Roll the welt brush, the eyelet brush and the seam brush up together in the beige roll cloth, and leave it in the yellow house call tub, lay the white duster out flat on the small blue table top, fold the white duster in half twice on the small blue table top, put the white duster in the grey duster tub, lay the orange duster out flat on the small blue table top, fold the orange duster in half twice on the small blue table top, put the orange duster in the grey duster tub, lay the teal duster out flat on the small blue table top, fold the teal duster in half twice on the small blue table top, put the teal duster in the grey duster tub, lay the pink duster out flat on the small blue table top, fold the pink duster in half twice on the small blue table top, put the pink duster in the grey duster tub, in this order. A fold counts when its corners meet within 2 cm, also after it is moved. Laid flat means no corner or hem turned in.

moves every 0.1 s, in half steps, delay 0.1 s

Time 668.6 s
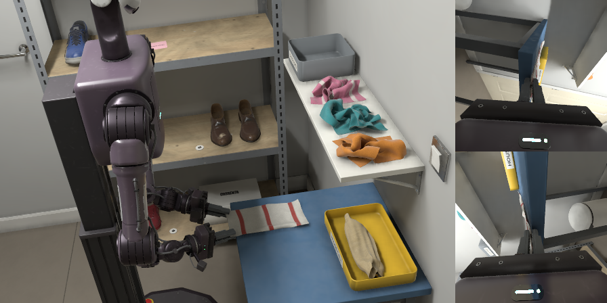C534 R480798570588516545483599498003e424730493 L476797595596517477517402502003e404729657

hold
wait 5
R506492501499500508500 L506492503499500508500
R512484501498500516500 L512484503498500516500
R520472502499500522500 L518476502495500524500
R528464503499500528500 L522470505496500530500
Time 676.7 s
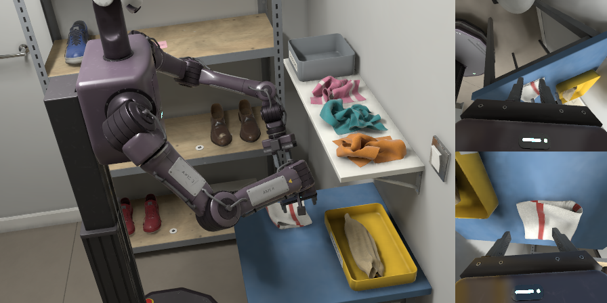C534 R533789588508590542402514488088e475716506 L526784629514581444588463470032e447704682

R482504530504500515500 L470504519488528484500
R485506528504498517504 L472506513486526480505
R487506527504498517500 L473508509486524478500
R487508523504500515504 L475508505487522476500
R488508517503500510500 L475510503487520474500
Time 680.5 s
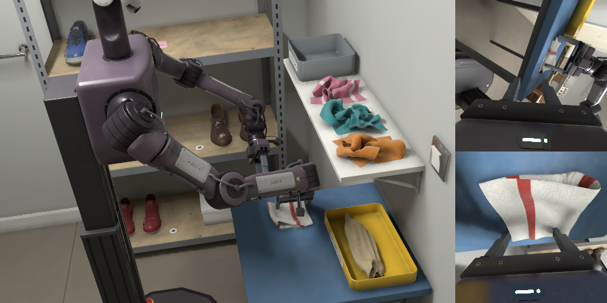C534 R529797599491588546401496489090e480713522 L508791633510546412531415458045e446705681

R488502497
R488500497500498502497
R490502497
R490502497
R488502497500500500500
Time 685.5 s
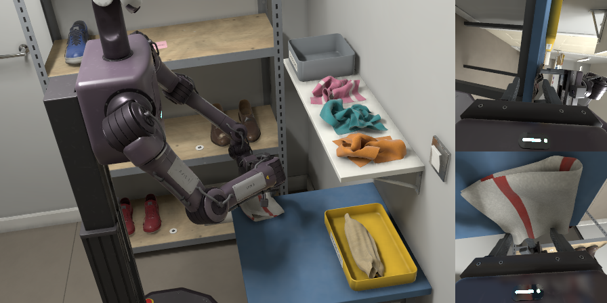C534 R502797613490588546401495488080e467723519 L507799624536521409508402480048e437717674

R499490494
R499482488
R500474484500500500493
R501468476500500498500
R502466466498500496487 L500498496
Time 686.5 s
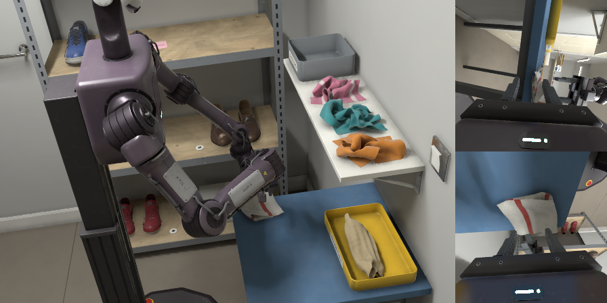C534 R503782594500592539401505488052e465722501 L508799624536521409508402480048e438717673

R499480458493500493500 L505498495
R499490478
hold
hold
R498498500500500498500
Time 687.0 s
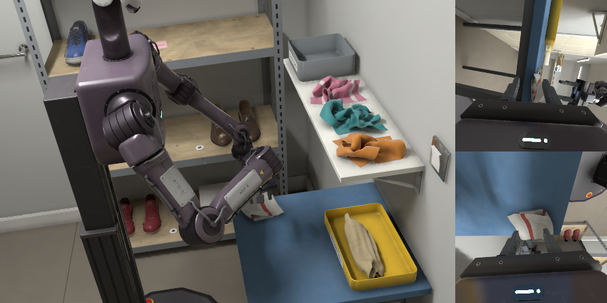C534 R503778587504594535401508488050e464721497 L510799623536521409508402480048e439717672

hold
hold
L495498487
L495498475
L494498465498500500500
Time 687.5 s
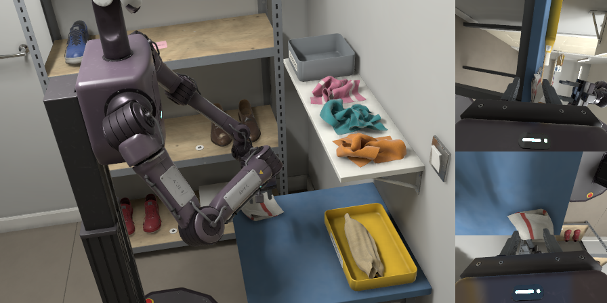C534 R503778587505594535401509488050e464721497 L509799622536521409508402480048e438718672

L494498463498500500496
L495496473
L495498487500500500489
L496496496
L498494498500500500493
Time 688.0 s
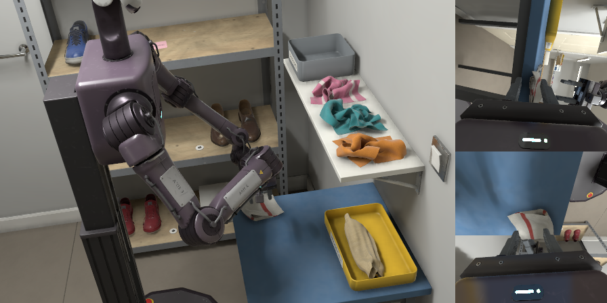C534 R503778587505594535401509488050e464721497 L508799615536520409508402481037e436719671

L498494498
L498494498500500500493
hold
L498496498500500500494
hold
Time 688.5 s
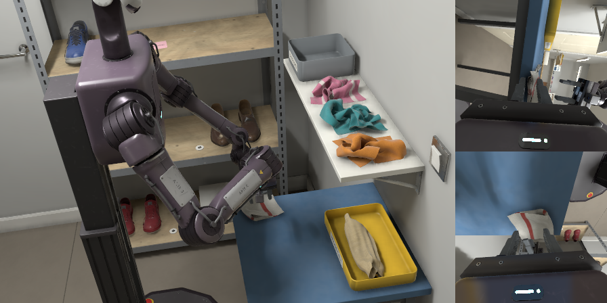C534 R503778587505594535401509488050e464721497 L509798615536520409508402481017e435719672

L498496498
L498496498502500498493
hold
L496498498500500500500
hold
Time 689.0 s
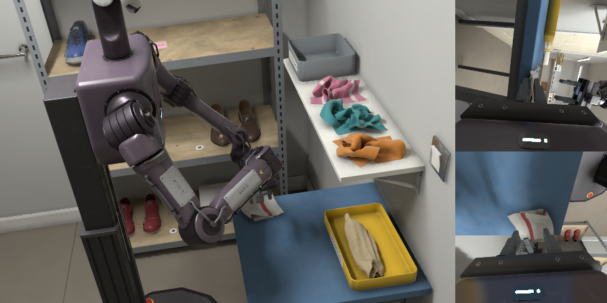C534 R503778587505594535401509488050e464721497 L509798615536521409507402481010e435719672

hold
L498496498500500500497
hold
hold
L498498498
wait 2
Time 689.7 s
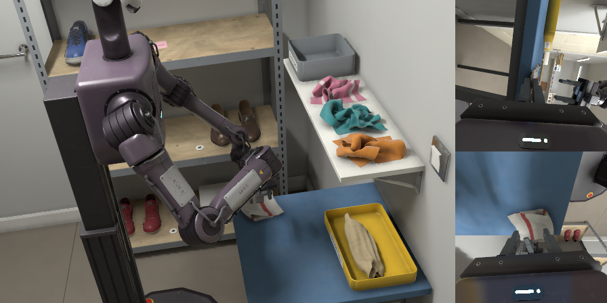C534 R503778587505594535401509488050e464721497 L508797615536520409508402481005e434719672

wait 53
L498492498506500501500
L498484498516500502500
L498474498526500503500
L498468498532500504500
L498464500534500504500
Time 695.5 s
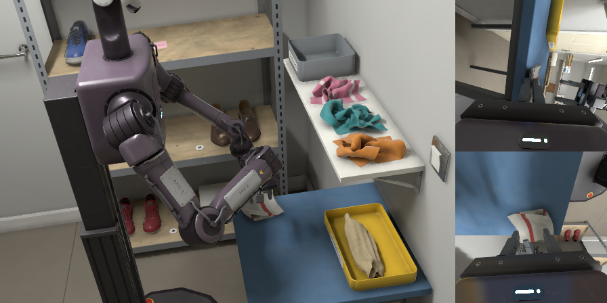C534 R503778587505594535401509488050e464721497 L509793614536537414510407464005e425716679

L498462500534500504500
L498462500534500504500
L500462500534500504500
L496462500534500504500
L496460500534500504500
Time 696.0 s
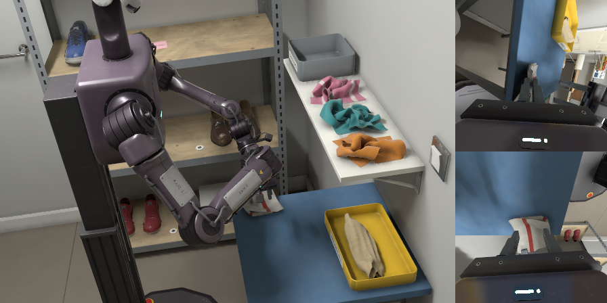C534 R503778587505594535401509488050e464721497 L508782615534564431513424436005e420708688

L496460502534502504500
L496458502534502504500
L496458502532500504500
L496458502530500504500
L496460502526500503500
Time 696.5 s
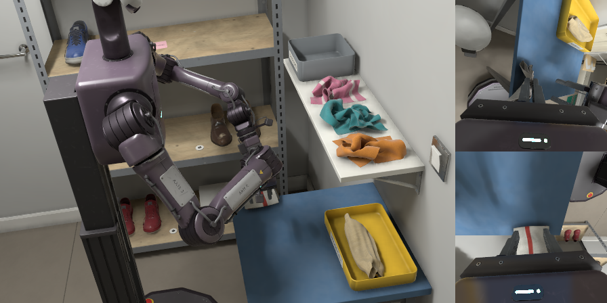C534 R503778587505594535401509488050e464721497 L507771616531583454515448416005e425704691

L496462502522500503500e531504490
L496462504520498502500
L497462506518494504500
L499466508518486504500
L499468510515480506500e543492491
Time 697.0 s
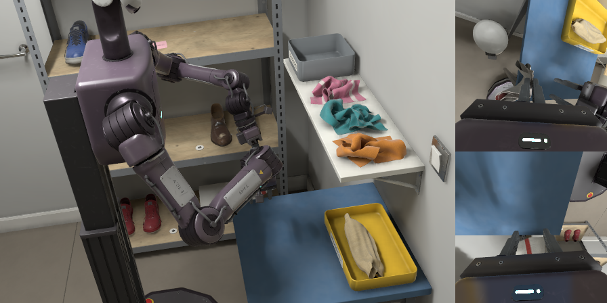C534 R503778587505594535401509488050e464721497 L507761618530591472522465409005e433704689

L496468514515474506500e549482494
L496468518515470506500e553476494
L496470516513470506500e559464497
L496470514511470505500e568436504
L496470516511468505500e576408507
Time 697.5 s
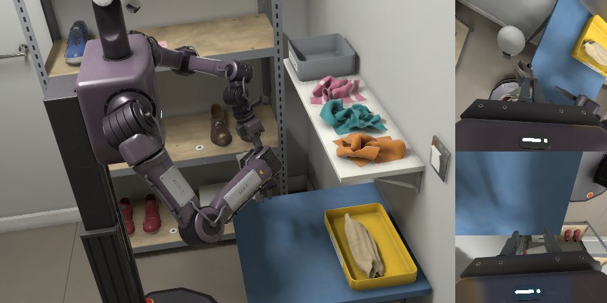C534 R503778587505594535401509488050e464721497 L507753622530595492547478415005e448693689

L496470520509466505500e570394504
L495470522508466503500e557398499
L495470522508468503500e547408491
L495468522506468501500e533424492
L497466524502468500500e519432490
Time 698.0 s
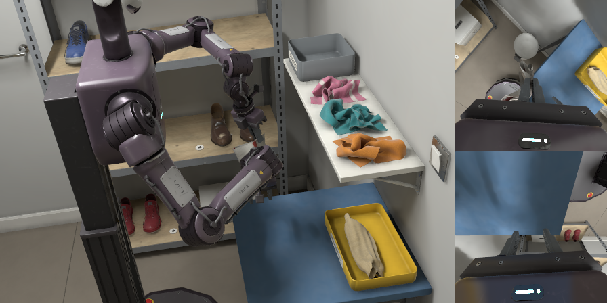C534 R503778587505594535401509488050e464721497 L506745628528596508572485432005e462668689

L497466526500466498500e510438497
L499466528500464496500e509446495
L501466528498464496500e498452500
L503468529498466496500e496454500
L500468530498466496500e494460499
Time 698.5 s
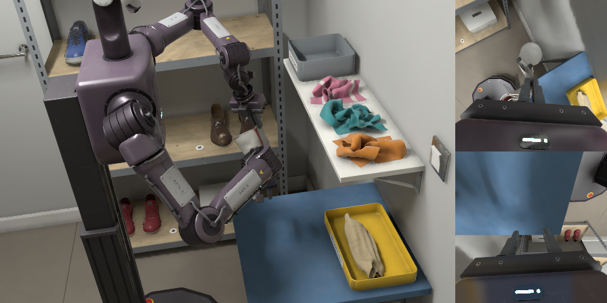C534 R503778587505594535401509488050e464721497 L506737636527595517590482460005e462652689

L502466530498464496495e492462501
L502468530498464496500e490462503
L502470530499466494500e490462499
L503472529499468494500e490466499
L501474526498468496500e490470501
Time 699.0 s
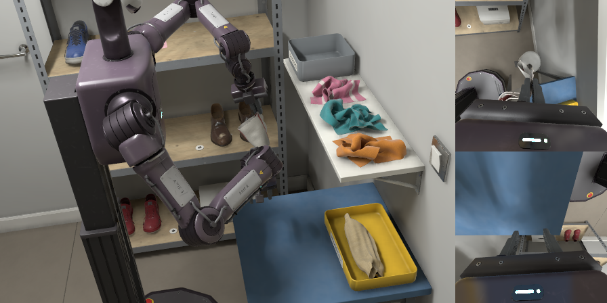C534 R503778587505594535401509488050e464721497 L507728645525594523597477492004e458642690

L501476524498472496500e492472497
L502480520500478496500e495472495
L500486514500484498500e497476494
L499490508500488498500e499484494
Le503492494
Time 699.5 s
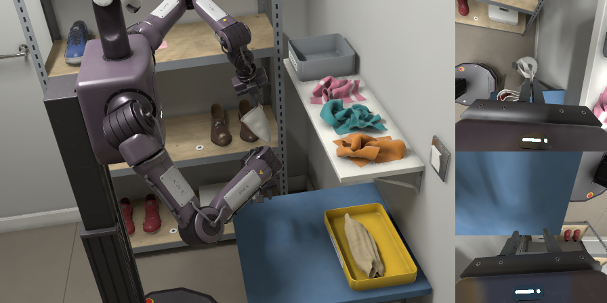C534 R503778587505594535401509488050e464721497 L508724650522594527596474511004e456635689

hold
L498498498
hold
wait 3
L499486506502504502500e499484492
L502470514507508505500e493464489
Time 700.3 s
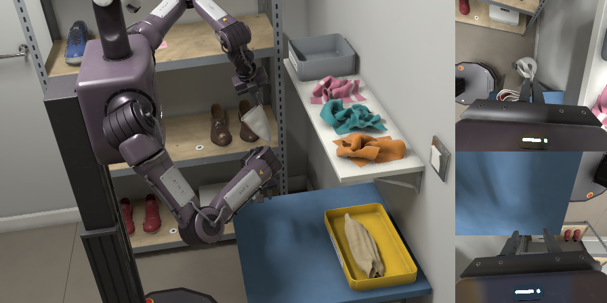C534 R503778587505594535401509488050e464721497 L508723651522594528596475510004e456633689

L507450523513514506500e490446481
L511434529517520508500e485434472
L514422536519524510500e478424465
L516418538521524511500e473420457
L516418536521524507500e471432458
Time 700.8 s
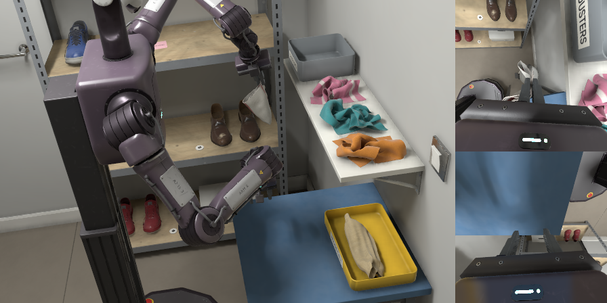C534 R503778587505594535401509488050e464721497 L512705660521590538598483487004e449615681

L516420532520522504500e473454473
L519420528516522502500e478470485
L523420527516522500500e477476489
L527416527516522498500e477480491
L527412525517522496500e475482493
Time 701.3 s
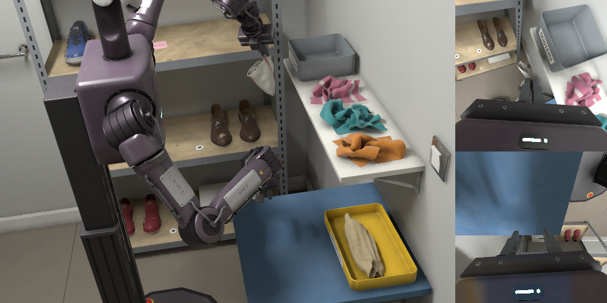C534 R503778587505594535401509488050e464721497 L519683669529584546593488464004e441606677

L527412523515522494500e475482493
L528416521515522494500
L524424519513520495500
L520436516511516495500
L515454512509512495500
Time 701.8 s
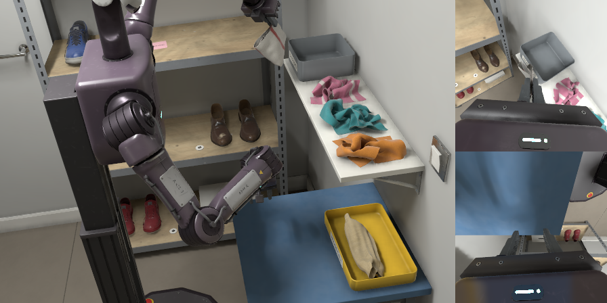C534 R503778587505594535401509488050e464721497 L526661675542576550584489446004e434602676

L509470505506508497500
L504486500
hold
hold
L496498498
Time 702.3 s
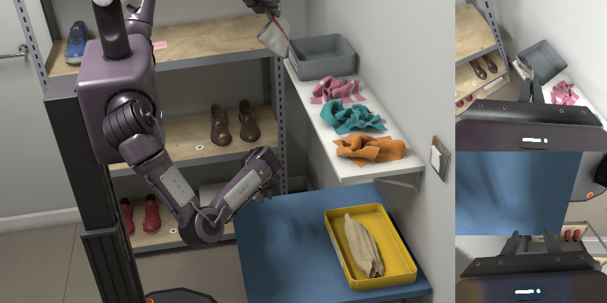C534 R503778587505594535401509488050e464721497 L528658676545574550582489443004e433602676

L496498498500502500500
hold
hold
hold
hold
L512496501
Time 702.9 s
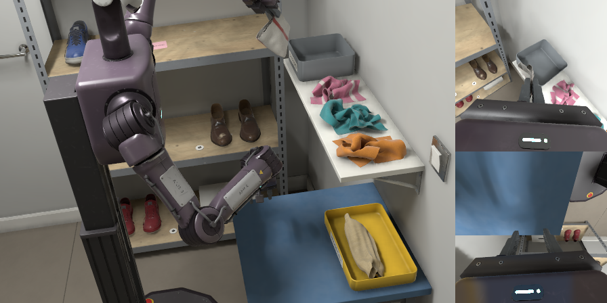C534 R503778587505594535401509488050e464721497 L528658676545574550581489443004e433602676

L530496504
L553494508e541496475
L573492511e552498466
L583492512e561504463
L587492512502502498500e565510461
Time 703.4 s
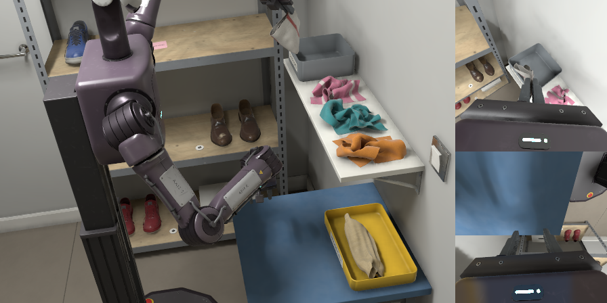C534 R503778587505594535401509488050e464721497 L544657679544575550581490443004e444602669

L581494512e565514461
L575498511500502498500e565522465
L575504511e570538472
L577512511498502496500e576548473
L573522513e570552470
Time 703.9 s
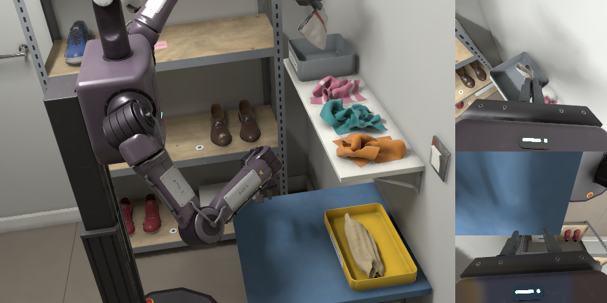C534 R503778587505594535401509488050e464721497 L567658683546574549581489442004e462609661

L561524511e564552469
L542526505500500498500e549546480
L524530503e533538490
L510538501500498498500e524534499
L504546502e520530500
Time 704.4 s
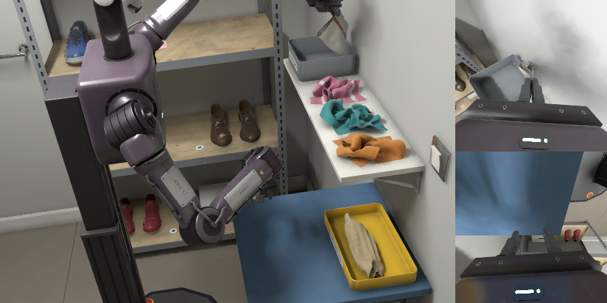C534 R503778587505594535401509488050e464721497 L579667685546574549581488443004e473620657

L504552502500498500500
L502552500500496500500
L498546500500496500500e517532506
L494538503498494500500
L485534510496492502500
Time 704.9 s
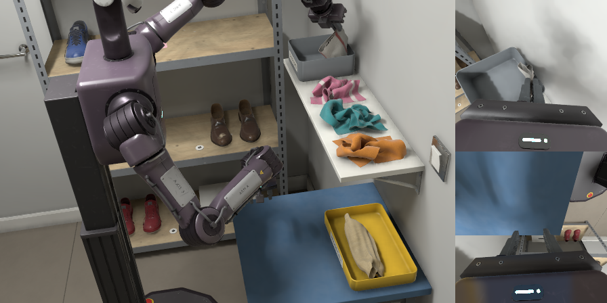C534 R503778587505594535401509488050e464721497 L580680686544574551583487446004e476626660

L478534516494490503500
L472534519489486505500
L469534521487484505500
L469530523487484507500
L469528523489484507500
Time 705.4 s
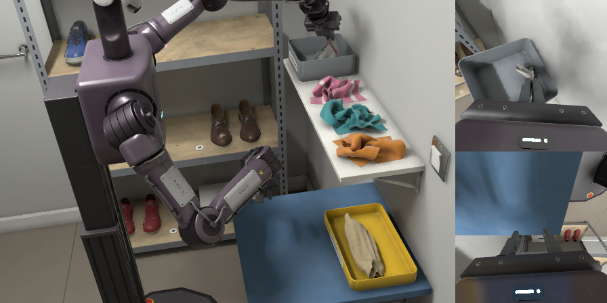C534 R503778587505594535401509488050e464721497 L574690692534581548590487459004e476630663

L470522519489486505500
L472520515489488505500
L478514512491490505500
L485508508496494504500
hold
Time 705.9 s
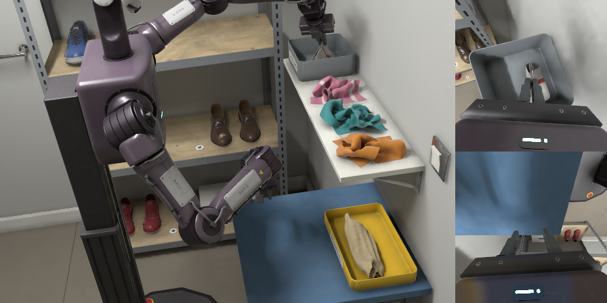C534 R503778587505594535401509488050e464721497 L568695696526586544594488469004e477633664

L492498499500498500500
hold
hold
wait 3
L494500497
hold
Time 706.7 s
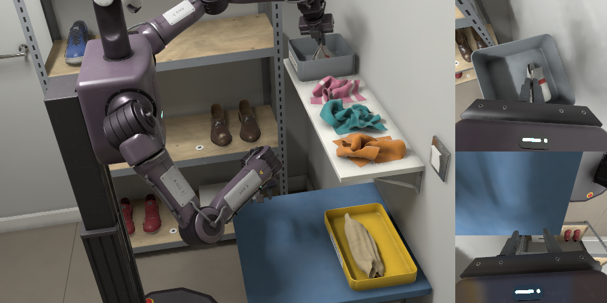C534 R503778587505594535401509488050e464721497 L568695696525586544595488470004e476633665

hold
hold
hold
L492502501498498500500
L488506503496494502500
L481512506494490501500
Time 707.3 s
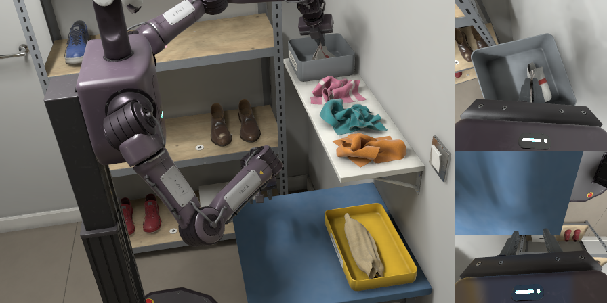C534 R503778587505594535401509488050e464721497 L567696697524587543595488472004e476633665

L475518509490488503500
L470524513487486505500
L470524513485482504500
L470524513485482504500
L470526513485484504500
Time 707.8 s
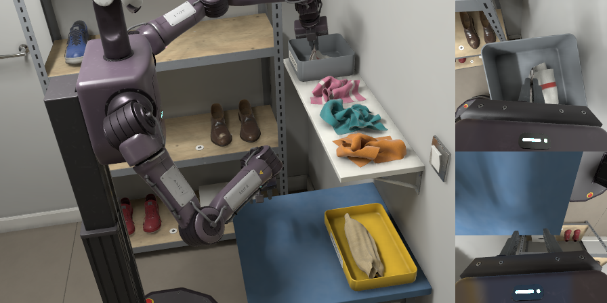C534 R503778587505594535401509488050e464721497 L561702701515592535599489487004e477637667

L472524513488486503500
L477522511488488503500
L478522512488488503500
L479522510488488501500
L479522510488490501500
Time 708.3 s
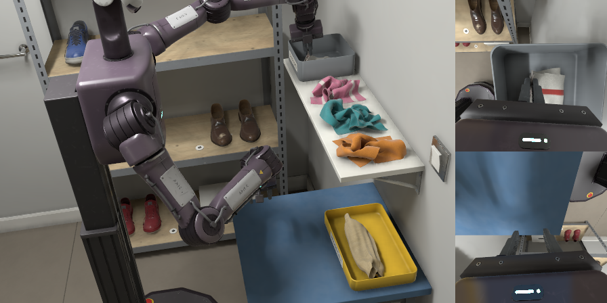C534 R503778587505594535401509488050e464721497 L556709705510596525599490501004e478642668

L479520510488492501500
L483514506492494501500
L486508502494494501500e512514485
L490504497e507508493
hold
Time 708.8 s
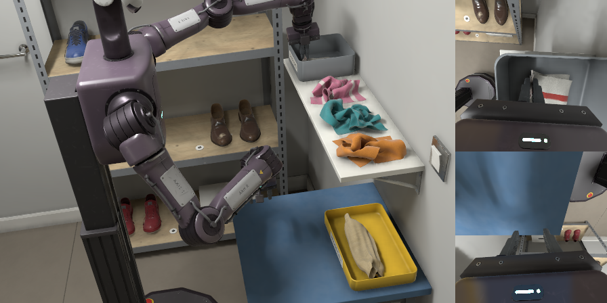C534 R503778587505594535401509488050e464721497 L554713707508598518599491507004e479645666

hold
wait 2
L491500495
L489502493
hold
hold
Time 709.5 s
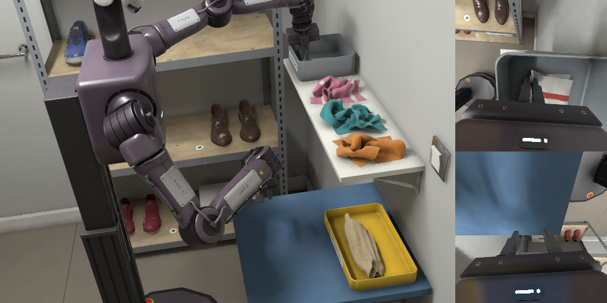C534 R503778587505594535401509488050e464721497 L553714707508598518599491507004e479645668

hold
L490500497
L488502497
L486504496
L484504498500502500510
L486502498500502500503
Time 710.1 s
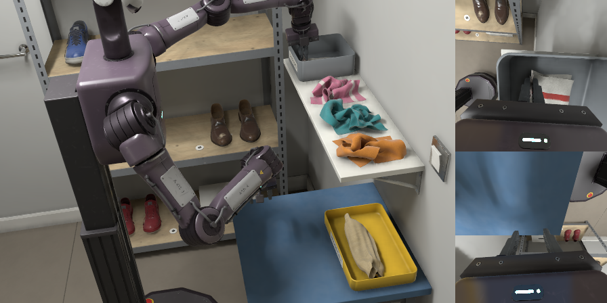C534 R503778587505594535401509488050e464721497 L553714707508598518599491507004e476643671

L488502497500500500507
hold
hold
hold
L493498495502500500505
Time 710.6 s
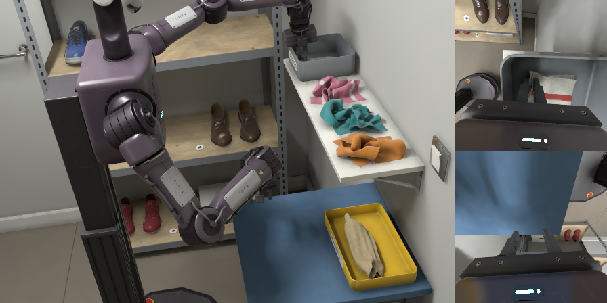C534 R503778587505594535401509488050e464721497 L552715707508598518599491506011e475643672

hold
L492496497
hold
L495496495
L495494495
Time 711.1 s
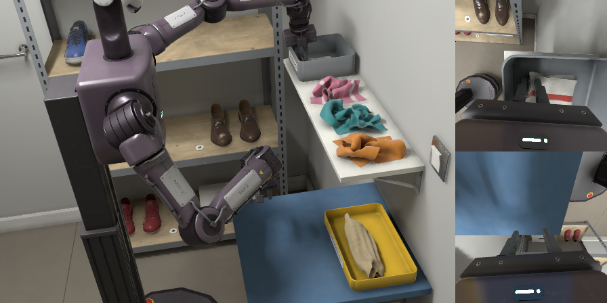C534 R503778587505594535401509488050e464721497 L551715707508598518599491506016e475643673

L495492495500500500503
L495486495
L495476493
L497464490
L499454488500498500503
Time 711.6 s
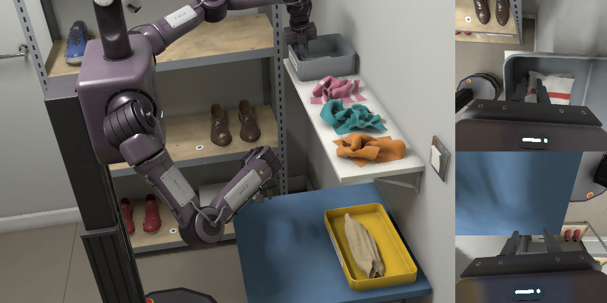C534 R503778587505594535401509488050e464721497 L552711707508598518599491506019e476641671

L497448488501500494500
L493450487501500488500
L487454492500500484500
L489462495500500484500
L493478495501500490500
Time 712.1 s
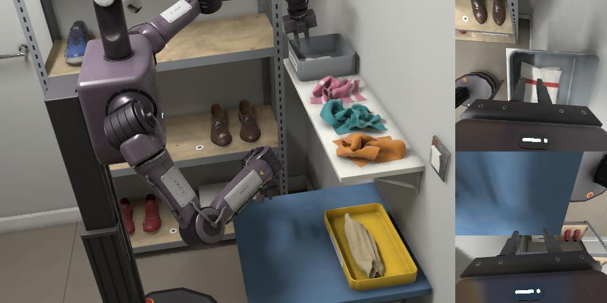C534 R503778587505594535401509488050e464721497 L551698705517597518598482506022e466634680

hold
hold
hold
L496498498
hold
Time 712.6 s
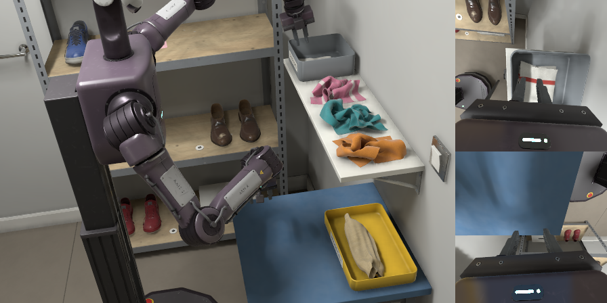C534 R503778587505594535401509488050e464721497 L552697704519596519598479506022e465634680

R498492496500498498496 L492494497498500498503e503494494
R501480492498494496500e525482493 L493492495e496490498
R506460485495488491492e544464485 L489486493500500496504e489490507
R513442477492482485500e555450480 L485480488499500494500
R515428476490478481497e563438479 L481476488497502492504
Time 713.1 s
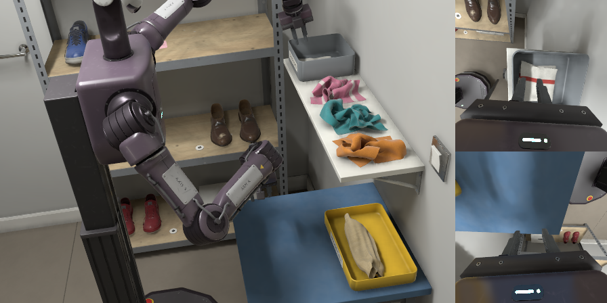C534 R504772585507594533403514481042e472714494 L550695704521596518597477506026e461631683

R515420476490474481500e569424480 L479474487497502490500
R515416474488472480497e567414482 L477474487497500492500
R517418472488474480500e560408485 L480476485497500492500
R517420474488474480497e552404486 L480478484497502492500e472494515
R519420476488472480500e546400489 L478480483495502493503e472492513
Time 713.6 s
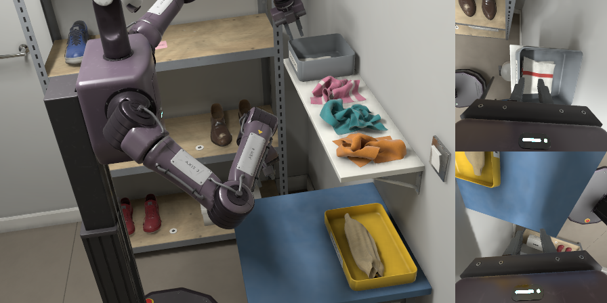C534 R509750578519595526415529456033e488690488 L545688701530594515595469506027e450630690

R521420476486472480497e537398492 L474482483495502495500e475494511
R521424476486474482500e527402493 L472486483495500495500
R522426480486474484500e520404500 L472492483494500497500
R526428483484472484500e514412502 L470496480494502499500
R530430485482472484500e509414507 L470500478494502501503e493500505
